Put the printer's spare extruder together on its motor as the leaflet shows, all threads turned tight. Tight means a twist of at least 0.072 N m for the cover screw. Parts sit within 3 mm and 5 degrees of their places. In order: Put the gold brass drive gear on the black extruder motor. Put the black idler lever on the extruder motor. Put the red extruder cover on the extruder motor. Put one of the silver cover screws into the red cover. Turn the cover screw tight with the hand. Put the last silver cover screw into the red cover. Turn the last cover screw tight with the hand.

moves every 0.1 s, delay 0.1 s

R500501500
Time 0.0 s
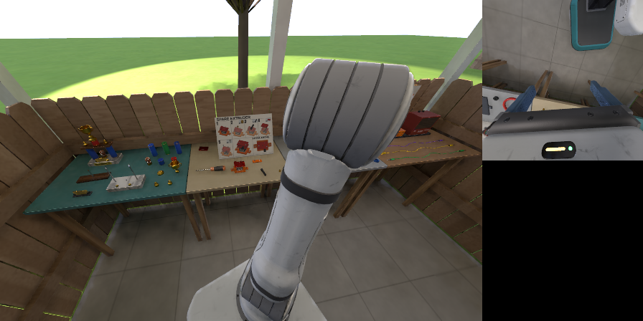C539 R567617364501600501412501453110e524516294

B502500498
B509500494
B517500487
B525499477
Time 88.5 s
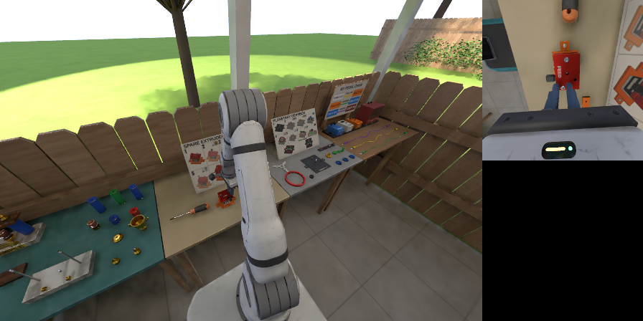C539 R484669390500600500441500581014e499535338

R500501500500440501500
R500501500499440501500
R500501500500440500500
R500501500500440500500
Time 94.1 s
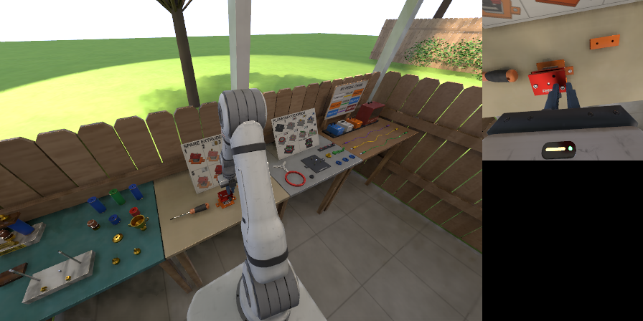C539 R484669390500600500591500542013e499536338

R500501500500467500500
R500501500500453501500
R500501500500444501500
R500501500500440501500
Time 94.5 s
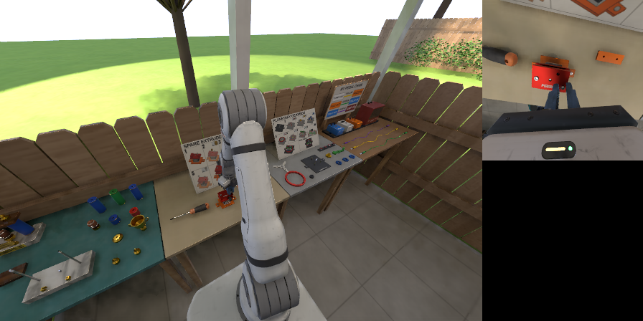C539 R484669390500600500565500576013e499535338

R500501500500440500500
R500501500500440500500
R500501500500439501500
R500501500499439501500
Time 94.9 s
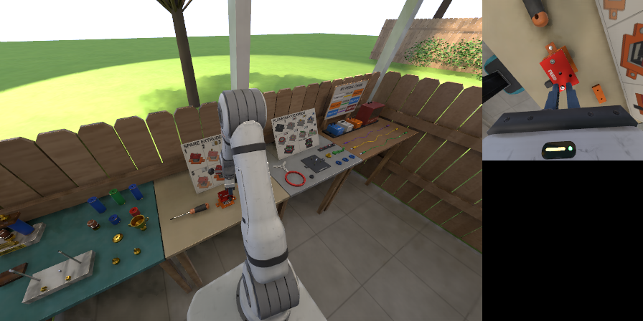C539 R484669390500600500482500598013e499535338

R501501500500440500500
R500501500500440500500
R500501499500440500500
R500501500500440501500
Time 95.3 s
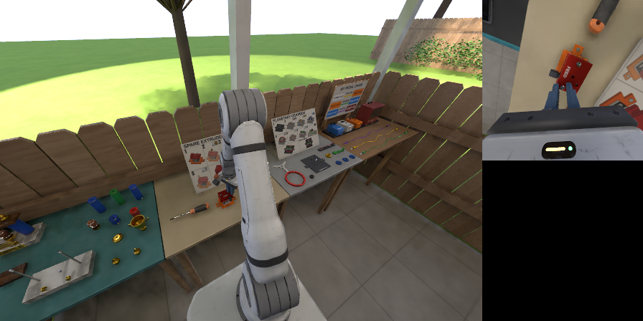C539 R484669390500600500412500548013e499535338

R500501500500439501500
R500501500500439500500
R500501500500440500500
R500501500500440500500
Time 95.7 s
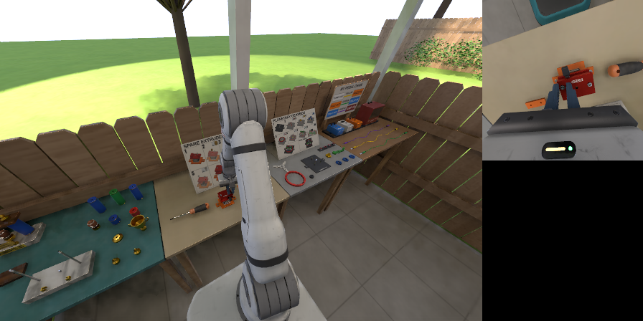C539 R484669390500600501408500461013e499535338

R500501500500439500500
R500501500500439500500
R500501500499440500500
R500501500499440500500
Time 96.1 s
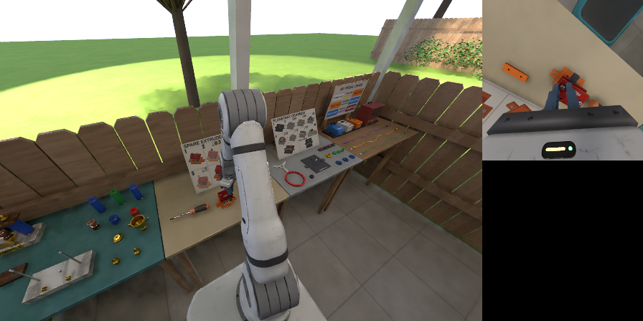C539 R484669390500600500473500404013e499535338

R500501500500440501500
R500501499500440501500
R501501499500439501500
R500501500500439501500
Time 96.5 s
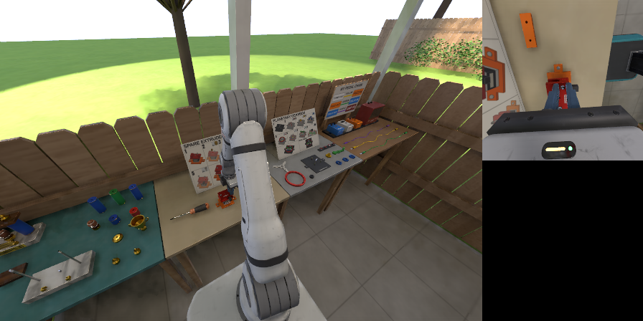C539 R484669390500600500558500419013e499536338

R500501500500441500500
R500501500500449500500
R500501500500459501486
R500501500500477501500
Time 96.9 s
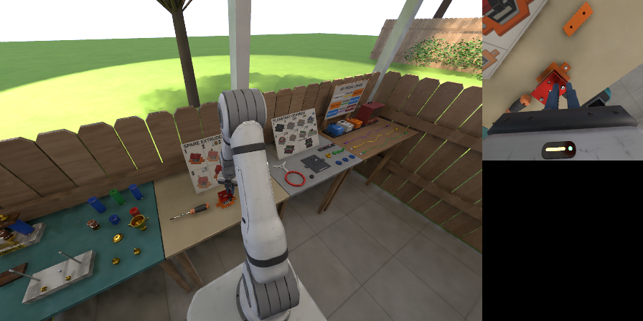C539 R484669390500600500599500490013e499536338

R500501500500492500500
hold
hold
hold
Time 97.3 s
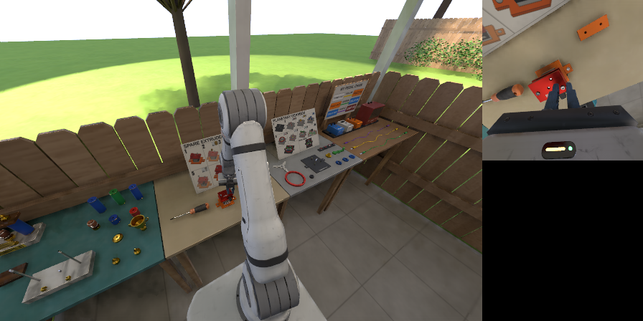C539 R484669390500600500599500511013e499536338

hold
hold
hold
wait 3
R500501500500516500500
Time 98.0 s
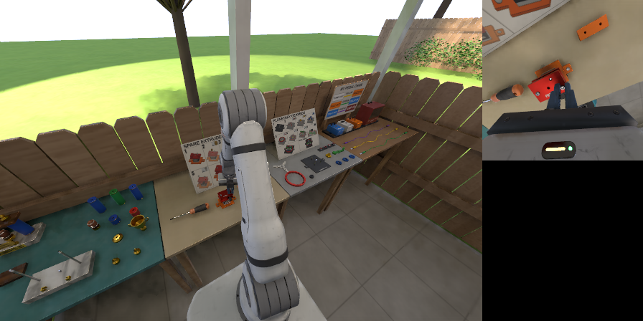C539 R484669390500600500599500511008e499536338

R500501500500533500500
R500501500500547500500
R500501500500555499500
R500501500500559499500
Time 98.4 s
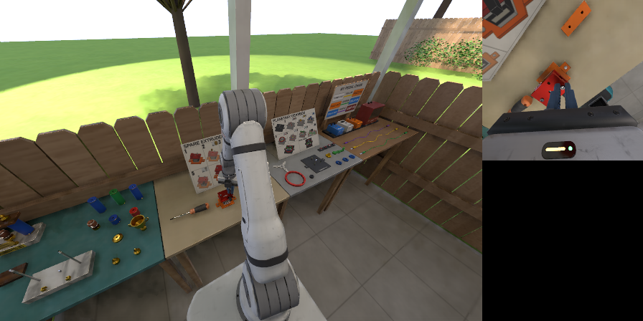C539 R484669390500600500595500469008e499536339

R500501500500560499500
R500501500501561499500
R500501500500561499500
R500501500500560500500
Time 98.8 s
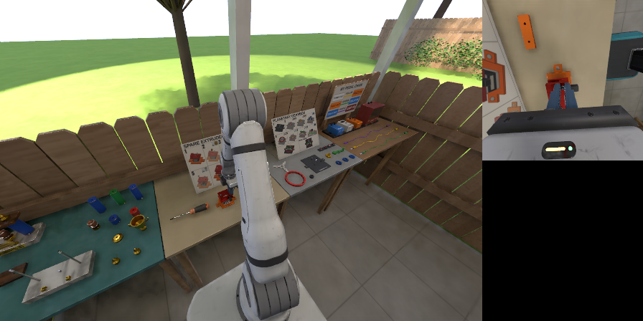C539 R484669390500600500536500407008e499536338

R500501500500560500500
R500501500500561499500
R500501500500561499500
R500501500500560500500
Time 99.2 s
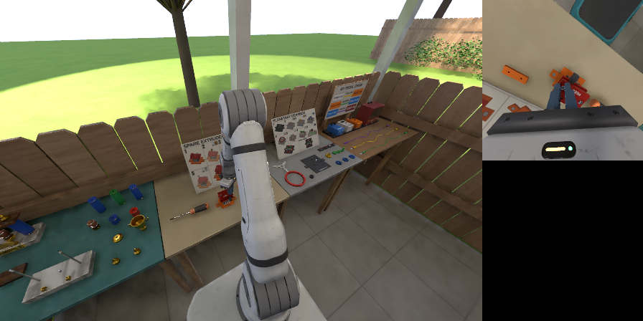C539 R484669390500600500449500414008e499536339

R500501500501560500500
R500501500500561499500
R500501500500561499500
R500501500500560500500
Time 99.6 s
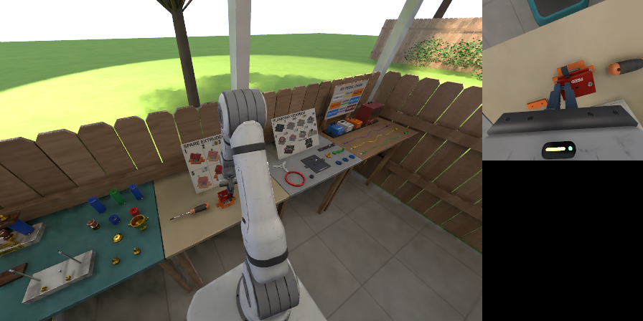C539 R484669390500600500401500486008e499536339

R500501500501560500500
R500501500500560499500
R500501500500560499500
R500501500500561500500
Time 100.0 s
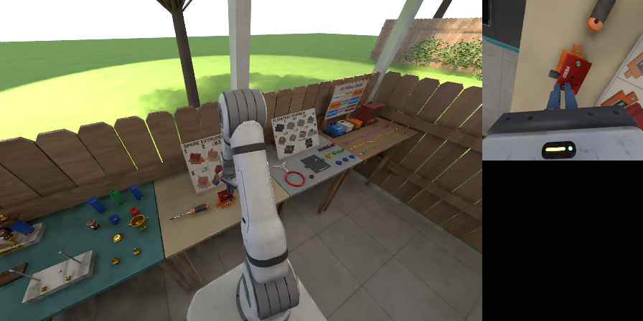C539 R484669390500600500427500568008e499536339

R500501500501561500500
R500501500501560499500
R500501500500560499500
R500501500500561500500
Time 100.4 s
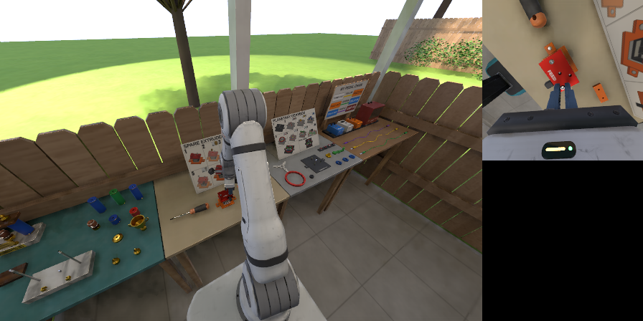C539 R484669390500600500508500600008e499536338

R500501500500559500500
R500501500500551499500
R500501500500541499510
R500501500501524500505
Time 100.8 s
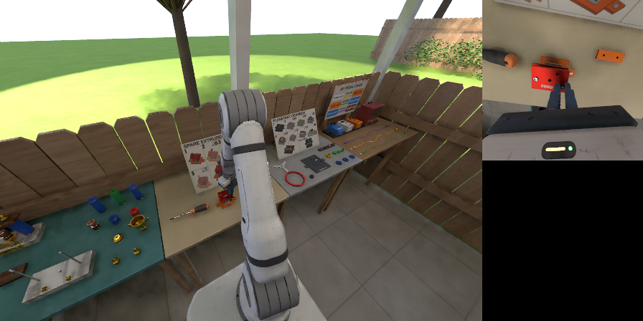C539 R484669390500600500580500560008e499536339

hold
hold
hold
hold
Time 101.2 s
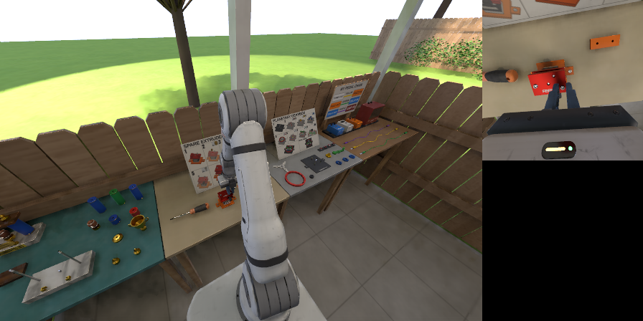C539 R484669390500600500591500542013e499536338

R500501500500484500500
R500501500500467500500
R500501500500453500500
R500501499500444500500
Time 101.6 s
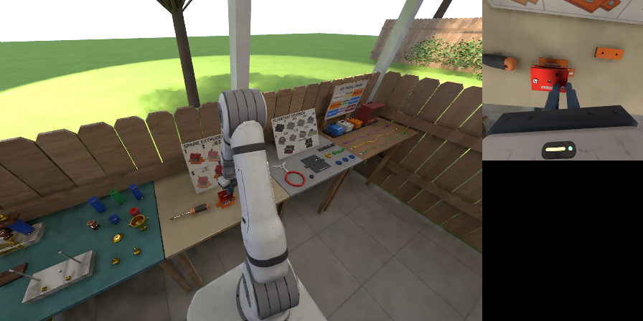C539 R484669390500600500578500562013e499536338

R500501499499440500500
R500501500499440501500
R500501500500440501500
R500501500500440501500
